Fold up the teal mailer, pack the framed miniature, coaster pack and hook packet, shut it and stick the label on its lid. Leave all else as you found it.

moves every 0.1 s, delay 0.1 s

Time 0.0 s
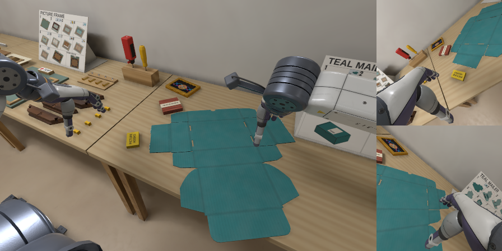C542 R549587343500600500544500590096t515488623i521606624m504606625r487607622l472604602e607540272 L424587353500600500455500410096t515512623i521394624m504394625r487393622l472396602e375588278 E526543

hold
R500498500 L500498500
R500493500e500493500 L500493500e500493500
R500485500e500485500 L500486500e500485500
R500478500e500479500 L500479500e500479500
R500474500e500476500 L500474500e500476502
R500472500e500474500 L500472500e500474503
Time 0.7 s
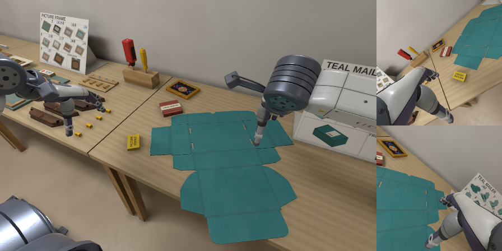C542 R549586343500600500544500590096t515488623i521606624m504606625r487607622l472604602e607540272 L424587353500600500455500410096t515512623i521394624m504394625r487393622l472396602e374587279 E526543

R500475500e500476500 L500475500e500476501
R500476500e500476500 L500476500e500476500
R500477500e500477500 L500476500e500476500
R500477500e500476500 L500476500e500476500
R500477500e500477500 L500477500e500477500
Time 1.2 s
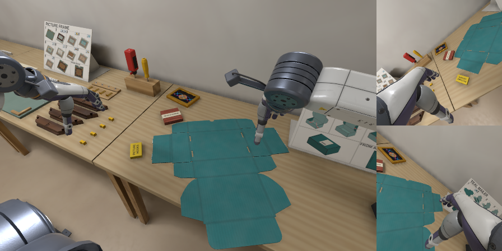C542 R549585343500600500544500590096t515488623i521606624m504606625r487607622l472604602e607539272 L424585353500600500455500410096t515512623i521394624m504394625r487393622l472396602e374587279 E526543

R500477500e500477500 L500477500e500477500
R500477500e500477500 L500477500e500477500
R500477500e500477500 L500477500e500477500
R500479500e500478500 L500479500e500478499
R500484500e500481500 L500484500e501481497
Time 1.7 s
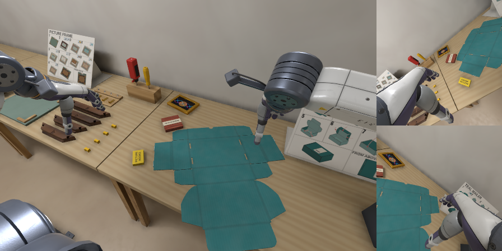C542 R549585343500600500544500590096t515488623i521606624m504606625r487607622l472604602e607539272 L424585353500600500455500410096t515512623i521394624m504394625r487393622l472396602e374587279 E526543

R500491500e501488500 L500491500e501488496
hold
L500500500
hold
hold
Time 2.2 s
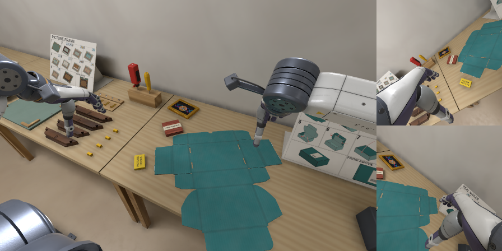C542 R549587343500600500544500590096t515488623i521606624m504606625r487607622l472604602e607541272 L424587353500600500456500410096t515512623i521394624m504394625r487393622l472396602e375588278 E526543

hold
B500501500
B500510500
B500525501
R498500501 B500539501
B500544502
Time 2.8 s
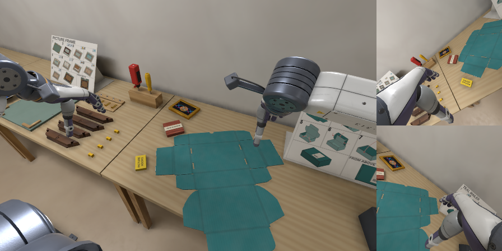C542 R549587344499600500544500590096t515488623i521606624m504606625r487607622l472604602e605541273 L423586353499600500456500410096t515512623i521394624m504394625r487393622l472396602e373588279 E526543

B500537501
B500522501
hold
hold
hold
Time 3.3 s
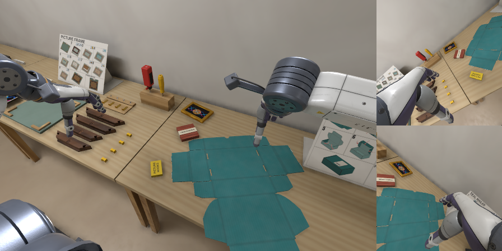C542 R550587343501600500544500590096t515488623i521606624m504606625r487607622l472604602e608541272 L424588353501600500455500410096t515512623i521394624m504394625r487393622l472396602e376588278 E526543

hold
hold
hold
hold
hold
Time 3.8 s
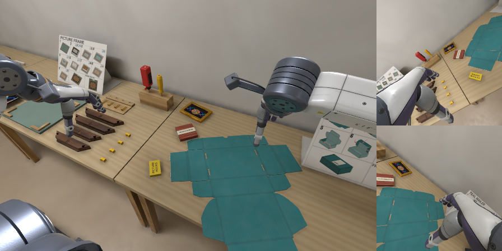C542 R550587343500600500544500590096t515488623i521606624m504606625r487607622l472604602e607541272 L424587353500600500455500410096t515512623i521394624m504394625r487393622l472396602e375588278 E526543

hold
hold
E496501
E476505
E446511
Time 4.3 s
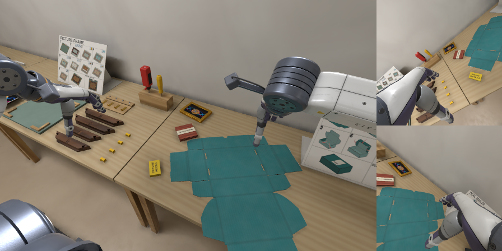C542 R549587343500600500544500590096t515488623i521606624m504606625r487607622l472604602e607541272 L424587353500600500456500410096t515512623i521394624m504394625r487393622l472396602e375588278 E526543

E418516
E406518
E418516
hold
hold
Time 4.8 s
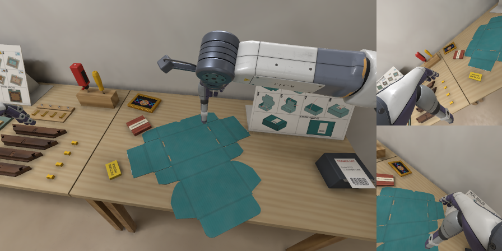C547 R502585356500600500507500600096t515488623i521606624m504606625r487607622l472604602e582539312 L382586317500600500493500400096t515512623i521394624m504394625r487393622l472396602e366586229 E503547

hold
hold
hold
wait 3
R498501499499500501500
R494503497498500504500
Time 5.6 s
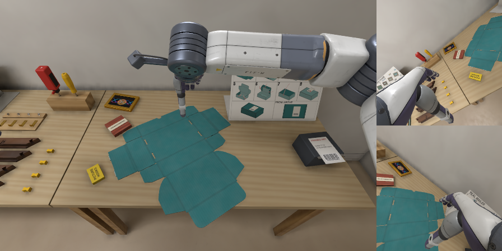C547 R495585356500600500501500600096t515488623i521606624m504606625r487607622l472604602e578539317 L378585310500600500499500400096t515512623i521394624m504394625r487393622l472396602e366586221 E500548

R489506494496501509500
R483508490493502513500
R478509487490502517500e502515501
R472509483488503522500e504517500
R469508480485505526500e505523500
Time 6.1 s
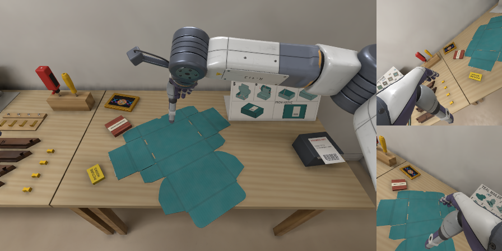C547 R485589350475596487502514599096t515488623i521606624m504606625r487607622l472604602e579546317 L378586310500600500499500400096t515512623i521394624m504394625r487393622l472396602e366586221 E500548

R466505476481507529500e504529499
R464498475477508532500e504530498
R464492475474510535500e506533496
R465484476470512538500e507536494
R469475479465514540500e509539491
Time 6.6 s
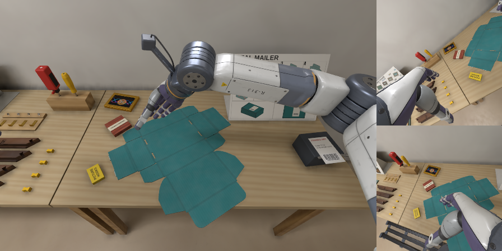C547 R467587338430563465500548588096t515488623i521606624m504606625r487607622l472604602e581557316 L378585310500600500499500400096t515512623i521394624m504394625r487393622l472396602e366586221 E500548

R475468485461516541500e507541489
R483461494456517542500e508543486
R494457503452518544500e509546482
R508455515448518545500e510546478
R521459526446517545500e509545475
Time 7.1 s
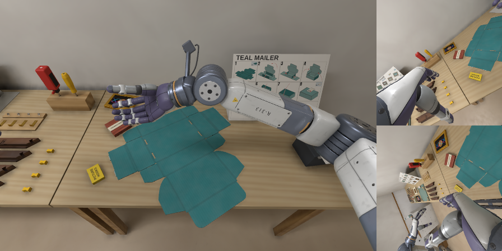C547 R457565335406473478466586539096t515488623i521606624m504606625r487607622l472604602e584578310 L378585310500600500499500400096t515512623i521394624m504394625r487393622l472396602e366586221 E500548

R533464535444516546500e508543473
R540471538445513546500e506538474
R539477536448510546500e501531479
R532483532451507545500e495522486
R522490528453504542500e489515494
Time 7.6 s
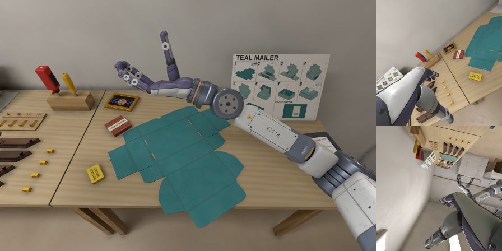C547 R475547355455426551411543484096t515488623i521606624m504606625r487607622l472604602e588597299 L378585310500600500499500400096t515512623i521394624m504394625r487393622l472396602e366586221 E500548

R515500526454503538500e486510499
R512514525453504535500e485508501
R512529524453506531500e487508500
R513543520453507529500e489509497
R514555514452509526500e491510495
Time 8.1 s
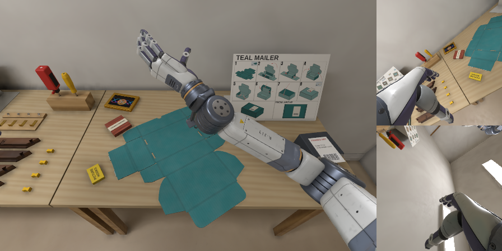C547 R485555369497476597406467489096t515488623i521606624m504606625r487607622l472604602e582602297 L378585310500600500499500400096t515512623i521394624m504394625r487393622l472396602e366586221 E500548

R515563506452511523500e493511493
R514568498453512520500e494511493
R512567488456512517500e495511492
R511566479457512514500e495510492
R510562471459512511500e495509492
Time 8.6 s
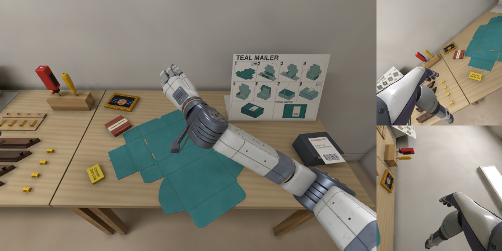C547 R493595367510561578429449549096t515488623i521606624m504606625r487607622l472604602e578608293 L378585310500600500499500400096t515512623i521394624m504394625r487393622l472396602e366586221 E500548

R508558465461512508500e495509493
R507552461464511505500e495508494
R507545459467510502500e495507494
R507537458470509501500e496506495
R507529460474508499500e496506495
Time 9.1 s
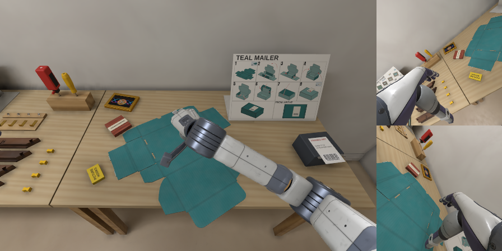C547 R497621345513595527446484583096t515488623i521606624m504606625r487607622l472604602e576613289 L378586310500600500499500400096t515512623i521394624m504394625r487393622l472396602e366586221 E500548

R508524463477507498500e496505496
R507519467480505497500e497504496
R506515471483504497500e498503497
R505510476486503498500e498503498
R504507482490503498500e498502498
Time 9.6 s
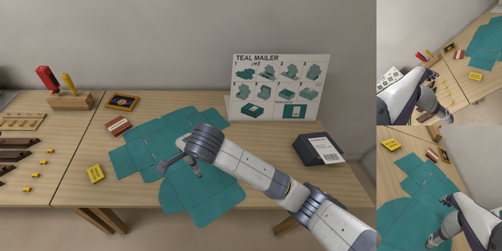C547 R500631328517598493454515587096t515488623i521606624m504606625r487607622l472604602e575615287 L378585310500600500499500400096t515512623i521394624m504394625r487393622l472396602e366586221 E500548

R503504488493502498500
R502502494
R501501498
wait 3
L500501501
L500503502500500499500
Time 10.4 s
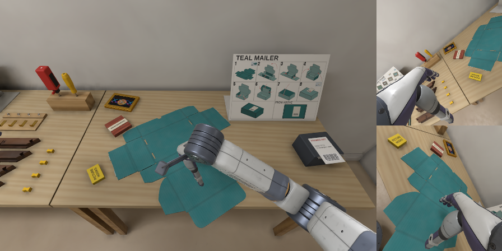C547 R501632324519597487455521587096t515488623i521606624m504606625r487607622l472604602e574615287 L378586310500600500499500400096t515512623i521394624m504394625r487393622l472396602e366586221 E500548

L501506504500500497500e502505503
L502509506500501496500e503509505
L503512508500501495500e504511507
L504515511499501494500e504511507
L506517513499502492500e505513509
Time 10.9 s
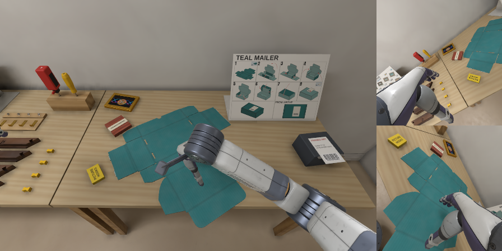C547 R501632324519597487455521587096t515488623i521606624m504606625r487607622l472604602e574615287 L379589313505600500498500400096t515512623i521394624m504394625r487393622l472396602e367589223 E500548

L508520516500502491500e507515511
L511523519500503490500e508518513
L514525521499503490500e509518516
L518527524499504490500e510519519
L523528527500505490500e512519522
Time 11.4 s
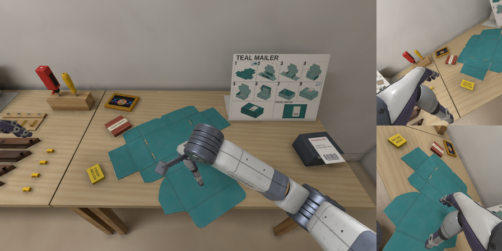C547 R501632324519597487455521587096t515488623i521606624m504606625r487607622l472604602e574615287 L384599321521598497494499400096t515512623i521394624m504394625r487393622l472396602e370596229 E500548

L528529530500506489500e513520525
L534529532499507489500e514519528
L540528533499508490500e515517531
R500500500 L546527535499509490500e517516534
L551525536499510491500e519514537
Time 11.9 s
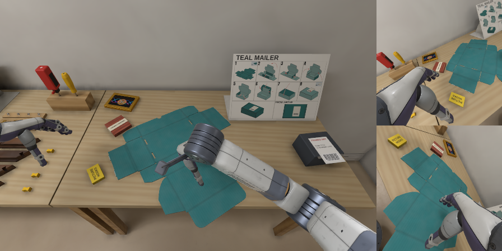C547 R501631324519597487455521587096t515488623i521606624m504606625r487607622l472604602e574615287 L403615337539592491480499402096t515512623i521394624m504394625r487393622l472396602e379607246 E500548

L557523537499511492500e519511540
L561520535500511494500e520507541
L563518533500512496500e520504541
L566515531500513498500e522500544
L567513529501514500500e522496545
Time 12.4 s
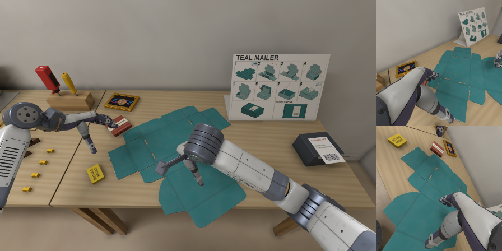C547 R501632324519597487455521587096t515488623i521606624m504606625r487607622l472604602e574615287 L429625353546587482463500407096t515512623i521394624m504394625r487393622l472396602e387610263 E500548

L566511526502514502500e522492543
L563510523502513504500e522488542
L559508520502513506500e521484541
L555507518503513507500e521481540
L548506516504512509500e520479537
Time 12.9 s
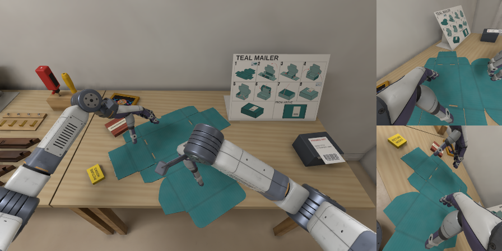C547 R501632324519597487455521587096t515488623i521606624m504606625r487607622l472604602e574615287 L464631366534590472439498420096t515512623i521394624m504394625r487393622l472396602e401603290 E500548

L541506515505511510500e520477533
L536505514506510511500e519475531
L529504514506510512500e519474529
L522503515507509512500e517473526
L516502516507507512500e516473523
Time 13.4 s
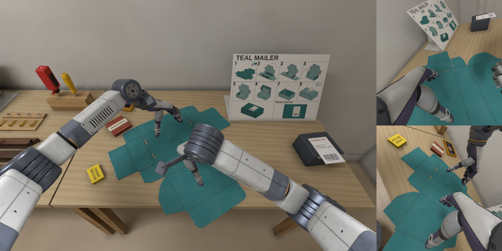C547 R501632324519597487455521587096t515488623i521606624m504606625r487607622l472604602e574615287 L481634372514596475427493432096t515512623i521394624m504394625r487393622l472396602e409593303 E500548

L511500516507506512500e515473520
L507499516507506512500e515475518
L504497516507505511500e513477515
L501497515506504510500e511479512
L498496514506503509500e509481510
